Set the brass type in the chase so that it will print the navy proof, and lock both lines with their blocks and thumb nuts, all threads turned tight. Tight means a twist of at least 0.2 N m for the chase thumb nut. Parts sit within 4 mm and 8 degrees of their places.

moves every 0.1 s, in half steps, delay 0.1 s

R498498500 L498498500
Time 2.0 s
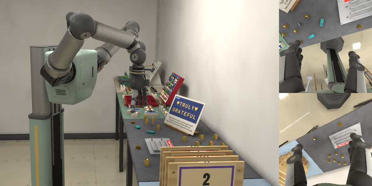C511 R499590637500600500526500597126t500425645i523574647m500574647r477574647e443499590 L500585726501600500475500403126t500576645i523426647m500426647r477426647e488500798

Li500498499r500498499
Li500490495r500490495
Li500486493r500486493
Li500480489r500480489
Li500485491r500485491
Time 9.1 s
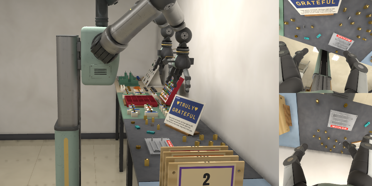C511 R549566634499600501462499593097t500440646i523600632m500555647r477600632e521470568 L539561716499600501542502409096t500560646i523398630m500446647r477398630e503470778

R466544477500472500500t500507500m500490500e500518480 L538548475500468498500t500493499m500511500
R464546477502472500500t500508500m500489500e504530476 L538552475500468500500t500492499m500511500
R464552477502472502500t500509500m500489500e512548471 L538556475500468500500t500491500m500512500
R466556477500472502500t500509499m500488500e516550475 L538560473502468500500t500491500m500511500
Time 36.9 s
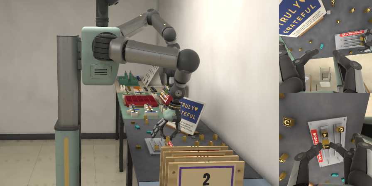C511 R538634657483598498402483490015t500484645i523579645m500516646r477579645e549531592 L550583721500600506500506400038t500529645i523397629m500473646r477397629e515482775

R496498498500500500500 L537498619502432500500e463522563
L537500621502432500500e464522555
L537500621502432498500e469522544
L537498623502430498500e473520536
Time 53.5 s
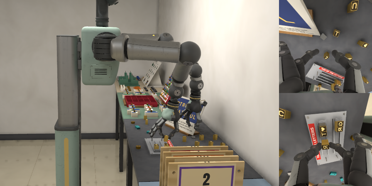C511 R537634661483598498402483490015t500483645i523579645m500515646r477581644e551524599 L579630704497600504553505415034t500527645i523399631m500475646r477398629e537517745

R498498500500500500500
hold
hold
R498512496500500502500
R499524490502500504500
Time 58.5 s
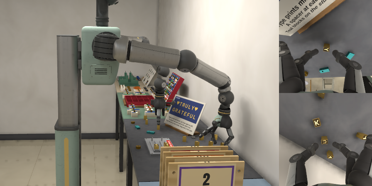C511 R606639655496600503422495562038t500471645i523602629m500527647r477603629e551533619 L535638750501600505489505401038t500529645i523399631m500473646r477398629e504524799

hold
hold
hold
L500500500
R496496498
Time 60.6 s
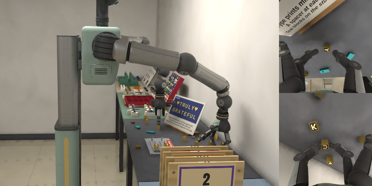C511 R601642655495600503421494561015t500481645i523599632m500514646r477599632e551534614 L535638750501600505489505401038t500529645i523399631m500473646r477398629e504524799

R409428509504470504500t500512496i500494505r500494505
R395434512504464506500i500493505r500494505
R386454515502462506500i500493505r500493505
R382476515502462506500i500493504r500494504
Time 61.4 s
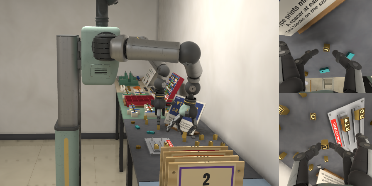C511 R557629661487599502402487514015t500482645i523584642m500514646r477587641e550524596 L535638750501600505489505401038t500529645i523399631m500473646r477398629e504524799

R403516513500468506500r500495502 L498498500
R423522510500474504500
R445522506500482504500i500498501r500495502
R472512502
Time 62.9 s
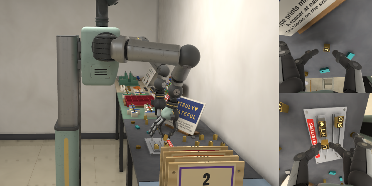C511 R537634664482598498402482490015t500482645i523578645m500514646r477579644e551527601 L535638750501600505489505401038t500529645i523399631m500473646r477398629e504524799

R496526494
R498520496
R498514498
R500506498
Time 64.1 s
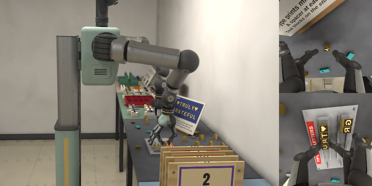C511 R536643662496600500401496490015t500482645i523578645m500514646r477579644e550532601 L535638750501600505489505401038t500529645i523399631m500473646r477398629e504524799

R498500498
hold
Rt500509496m500487495r500499501
Rt500503499m500495499r500499500
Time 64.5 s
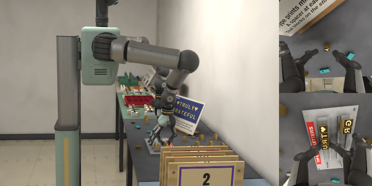C511 R536643662496600499401496490015t500482645i523578645m500514646r477579645e550532601 L535638750501600505489505401038t500529645i523399631m500473646r477398629e504524799

R498500498500498500500t500499500m500501500r500500499
Rr500501500
R498500498500502500500t500499500r500501500
R498496498t500499500m500500499
R498490498t500497500m500503500
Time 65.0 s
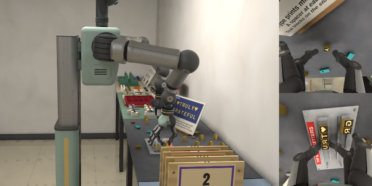C511 R536643662496600499401496490018t500480645i523578645m500516647r477579644e550532601 L535638750501600505489505401038t500529645i523399631m500473646r477398629e504524799

R498480498t500493500i500508496m500508500r500508496
R500470496500496500500t500490500i500514492m500511500r500514492e502474498
R509468485500484500500t500493500i500519488r500514492
R518476471500468500500i500513491m500505500r500513491
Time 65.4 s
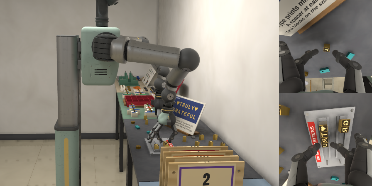C511 R537638662496600499401496487033t500473645i523587640m500524647r477588640e551527599 L535638750501600505489505401038t500529645i523399631m500473646r477398629e504524799

R532486452500448500500i500511492r500511492
R545494437500432500500i500507495
R554498426500420500500r500505496
R556498422500412500500
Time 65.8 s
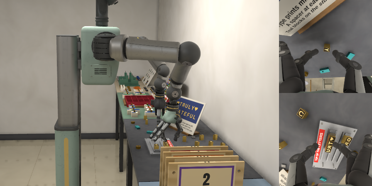C511 R545635651497600498415496447039t500471645i523602630m500527646r477601631e549521590 L535638750501600505489505401038t500529645i523399631m500473646r477398629e504524799

R556498420498410500500i500501499e484484447
R554500422498412500500e482500448
R552506426498416500500i500502498e482510448
R547514433498422500500e481520454 Le502502498
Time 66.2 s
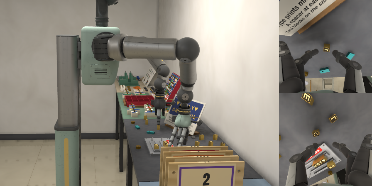C511 R558636634499600495466495406039t500471645i523601631m500527646r477602630e545520578 L535638750501600505489505401038t500529645i523399631m500473646r477398629e504524799

R536518445498438500500e484520469 Le502504498
R525514464500458500500
R513506483500478500500
hold
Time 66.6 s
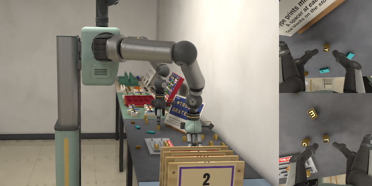C511 R565639624500600495504495400039t500471645i523601631m500527646r477602630e543522573 L535638750501600505489506401038t500529645i523399631m500473646r477398629e504524799

hold
hold
hold
hold
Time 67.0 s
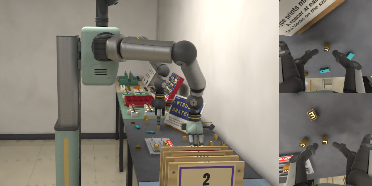C511 R566639623500600495507495400039t500471645i523601631m500527646r477602630e543522573 L535638750501600505489505401038t500529645i523399631m500473646r477398629e504524799

R498510500t500504500i500502498m500497500
R496520500t500505500m500495500
R496524500t500505500
R498522500t500505500m500495500
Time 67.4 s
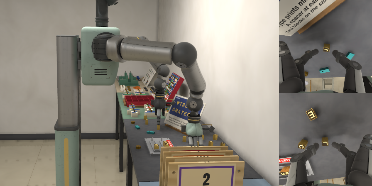C511 R566643623500600495507495400031t500475645i523600631m500523646r477602630e543524574 L535638750501600505489506401038t500529645i523399631m500473646r477398629e504524799

R498516500t500505500m500495500
R498510500t500505500m500495500
Rt500505500m500495500
Rt500505500m500495500
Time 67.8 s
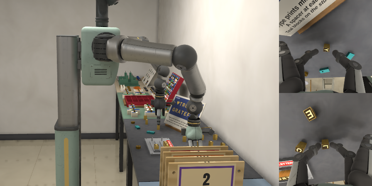C511 R566646623500600495507495400022t500479645i523600632m500519646r477602630e543526574 L535638750501600505489506401038t500529645i523399631m500473646r477398629e504524799

Rt500505500m500495500
Rt500501500m500499500
Rt500505498i500501499m500492497r500499501
R496496502500504498500t500509496i500498502m500485494r500496503
R489482515500516498500t500511495i500495504m500482492r500493506
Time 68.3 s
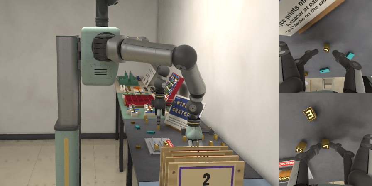C511 R566645624501600495506495400016t500482645i523599632m500516647r477601631e543526574 L535638750501600505489506401038t500529645i523399631m500473646r477398629e504524799

R477464532498532500500i500493505r500494505
R464442553496552502500t500512496i500493505m500482493r500494505
R452430571494568502500i500493505r500493505
R445438584494580502500i500493504r500494504
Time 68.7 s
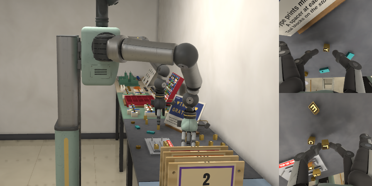C511 R559635634498600492470492405015t500483645i523591638m500515646r477593637e545524579 L535638750501600505489506401038t500529645i523399631m500473646r477398629e504524799

R441454590494588504500e526490574
R441478588496588506500i500496502m500482492r500496503e526492580
R441494590496588506500i500494503r500495503e518498578 Le502500498
R443510582498584506500i500494503r500497502e513512567
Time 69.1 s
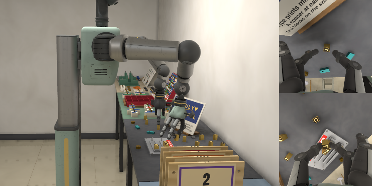C511 R546629654489599492418487444015t500483645i523584642m500515646r477587641e550522596 L535638750501600505489505401038t500529645i523399631m500473646r477398629e504524799

R450518574500578506500e508528553
R461522557500562504500i500496502r500499500
R471522536500542504500
R484510519502522502500
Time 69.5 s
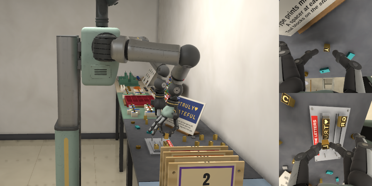C511 R538633667484599497403484484015t500483645i523579645m500515646r477585642e551527603 L535638750501600505489505401038t500529645i523399631m500473646r477398629e504524799

Rr500497501
Rr500496502
hold
R498502498r500496502 L498500498t500499500i500498498m500501500
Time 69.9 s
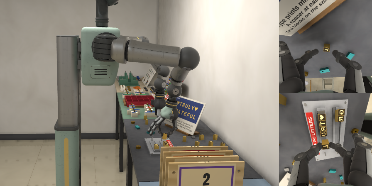C511 R536634669483599498402483489015t500483645i523578645m500515646r477581644e551530604 L535638750501600505489505401038t500529645i523399631m500473646r477398629e504524799

R498514494498500502500 L496510496500502500500t500495500m500504500
R499526490 L494518494
R501526492 L494522496i500498498m500504500
R500520496 L496522498t500496500m500504500
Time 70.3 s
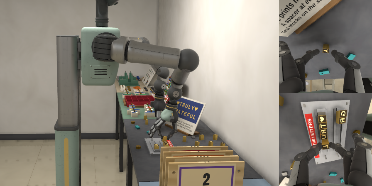C511 R536638667482598497402482490015t500483645i523578645m500515646r477579645e551532605 L534641750501600505488505401031t500525645i523400631m500476646r477398629e504525798

R498512498 L498516498t500496500m500504500
R498506498 L498508498t500496500m500504500
R500504498 Lt500496500m500504500
R502504498 L498500500t500496500m500504500
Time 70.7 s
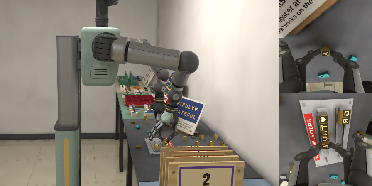C511 R537641667482598497402482490015t500483645i523578645m500515646r477579645e551534605 L534644750501600505488505401023t500521645i523400632m500480646r477398629e505528797

R498506498501500492500 Lt500496500m500504500
R494508496501500484500 Lt500496500m500504500
R492506493503500484500 L498498498t500499500m500502500
R495504492503500490500 Lt500495498i500499499m500509497r500503502
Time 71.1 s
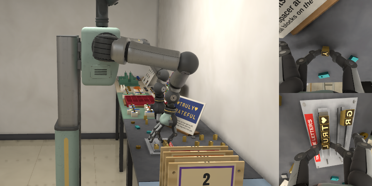C511 R537642667489599498401489489014t500483645i523578645m500515646r477579645e551535605 L534644750501600505488505401017t500518645i523400632m500483647r477398629e505528797

R496502494500500494500 Lt500491496i500503502m500515493r500506505
R498500496 Lt500489495i500506505m500517492r500506505
Lt500489496i500506505m500517493r500506505
Lt500489496i500504503r500506505
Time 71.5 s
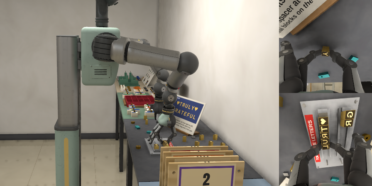C511 R536643667493600498401493489014t500483645i523578645m500515646r477579645e550535604 L534644750501600505488505401015t500517644i523406637m500485646r477404634e505528797

Li500504503r500507504
Lr500507504
Lr500507504
L498496496i500502501r500507504
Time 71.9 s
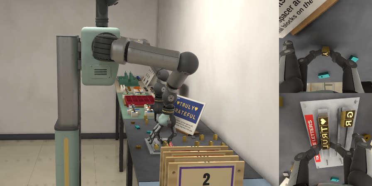C511 R536643667493600499401493489014t500483645i523578645m500515646r477579645e550535604 L534644750501600505488505401015t500517644i523410639m500485646r477412639e505528797

hold
Lr500506503
Li500503501r500506503
Li500504502
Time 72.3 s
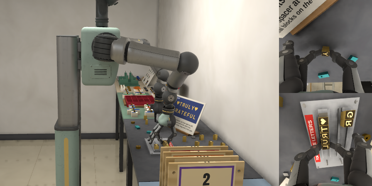C511 R536643667493600499401493489014t500483645i523578645m500515646r477579645e550535604 L534644749501600505488505401015t500517644i523413641m500485646r477420644e505528797

Rt500506498m500491497 L498492498i500505503
R498500496500498500500t500499500m500499500 L498480498i500506503
Rm500501500 L498464498
Rt500499500 L500448498
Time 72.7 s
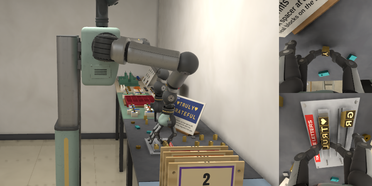C511 R536643666493600498401493488017t500482645i523578645m500517647r477579645e550535604 L534640749501600505488505401015t500517644i523419644m500485646r477422645e504526798

R498498498500502500500t500499500 L500446498i500502501
R498494498t500499500m500501500 L498458498
R498484498t500495500i500502499m500504500r500502499 L498474498
R498472500t500490500i500513493m500508500r500512493
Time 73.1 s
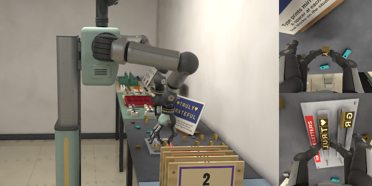C511 R536642666493600498401493489021t500480645i523578645m500519647r477579645e551534604 L534631749501600505488505401015t500517644i523421645m500485646r477422645e502521800

R506468500498494500500t500490500i500518489m500509500r500514492
R518470501496486500500t500493500i500518488r500514492
R536478503494474500500i500512491r500512491
R554490504490462497500i500508494r500510492
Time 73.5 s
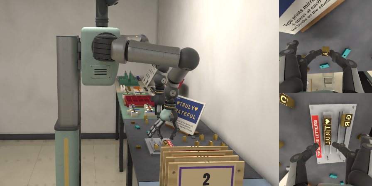C511 R541636667494600495403493479038t500471645i523598633m500527647r477596635e551529606 L534631749501600505488505401015t500517644i523421645m500485646r477422645e503521800

R568498503486452495500r500504496
R574498506487448493500i500502498r500504497e501474562
R576498504487446491500i500501499r500504496e499472562 L499498488500492500500
R576498504487446489500 L498498468500480500500
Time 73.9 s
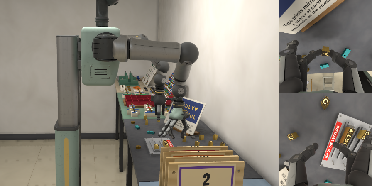C511 R555635668501599485414493449039t500471645i523601631m500528647r477597634e552525616 L534631749501600505489505401015t500517644i523421645m500485646r477422645e503521800

R578498502489444487500i500503497 L501498438502460500500
R578498502491444487500r500502498 L501498412506442500500
R576498502491444485500 L504496394506428500500
R578498502493444485500e500506506 L505496382506418502500e580522404
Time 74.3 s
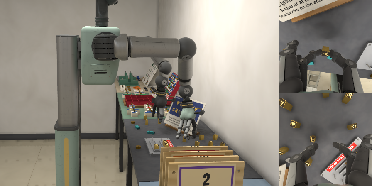C511 R573635669517597480442493418039t500471645i523600631m500528647r477596634e551520625 L535631735498600507523508403015t500517644i523421645m500485646r477422645e513523791

R576498502495446486500e503524482 L503498378506414502500e577506392
R574500500495446484500e504514478 L503498378506414502500e567504387
R576498502497444482500e504508474 L504498376504414504500e550508398
R576498500499444482500e503510462 L503498380502414504500e540508401
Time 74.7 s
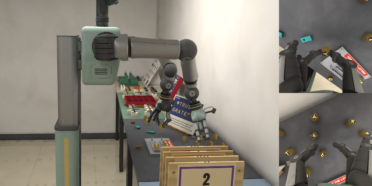C511 R593635670537592489485494401039t500471645i523600631m500528647r477596635e551522622 L536631705490599507581512443015t500517644i523421645m500485646r477422645e532526763

R574502500501446484500e503514458 L503498384502416504500e529512410
R568510501501450486500e502526452 L502500392502422504500e522506417
R556516500503458488500e500536454 L503502412502434504500e513508437
R542518499503468490500e499532466 L503502434500450504500e508516454
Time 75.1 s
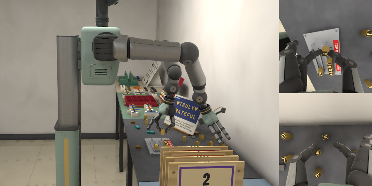C511 R609638671547588505521494403039t500471645i523600631m500528647r477596635e552527612 L537632681484599501599516497015t500517644i523421645m500485646r477422645e537528744

R526512500503480492500 L499502460500470502500
R508504503 L497500486498488500500
hold
hold
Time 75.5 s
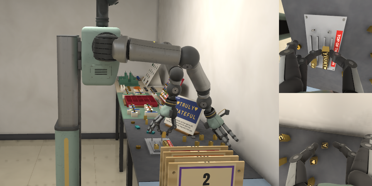C511 R613639671549586510530494405039t500471645i523600631m500528647r477596635e551529610 L537632676483599498598517511015t500517644i523421645m500485646r477422645e537530741

hold
hold
hold
R496500500 L498500502
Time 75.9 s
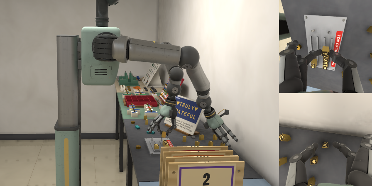C511 R612639671549586510530494405039t500471645i523600631m500528647r477596635e551529610 L537632676483599498598517511015t500517644i523421645m500485646r477422645e537530742

hold
L498498502
hold
hold
R498508502t500502500i500502498m500497500r500507494 L499514488502498498500
